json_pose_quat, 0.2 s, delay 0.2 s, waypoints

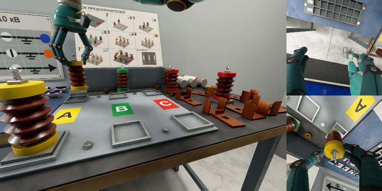R 643 -18 146, 17 9 -98, -53 85 -2, 42, tips 0 -30 145, 12 29 146, -12 29 146. L 478 406 298, 0 0 -100, 0 -100 0, 126, tips 0 75 145, 12 -74 147, -12 -74 147. Base. Camera 181 -42 145, 85 -44 -30, -46 -89 0
{"right": {"position": [0.643, -0.018, 0.146], "rotation": [0.096, -0.274, 0.957, 0.019], "gripper": 0.042, "thumb": [0.000, -0.030, 0.145], "index": [0.012, 0.029, 0.146], "middle": [-0.012, 0.029, 0.146]}, "left": {"position": [0.478, 0.406, 0.298], "rotation": [0.001, -1.000, -0.001, 0.002], "gripper": 0.126, "thumb": [0.000, 0.075, 0.145], "index": [0.012, -0.074, 0.147], "middle": [-0.012, -0.074, 0.147]}, "base": [0.000, 0.000, 0.000]}

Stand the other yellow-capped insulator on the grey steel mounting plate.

{"right": {"position": [0.641, -0.009, 0.139], "rotation": [0.097, -0.274, 0.956, 0.020], "gripper": 0.028, "thumb": [0.000, 0.001, 0.132], "index": [0.012, 0.005, 0.138], "middle": [-0.012, 0.005, 0.139]}, "left": {"position": [0.478, 0.405, 0.298], "rotation": [0.000, -1.000, 0.000, 0.000]}}
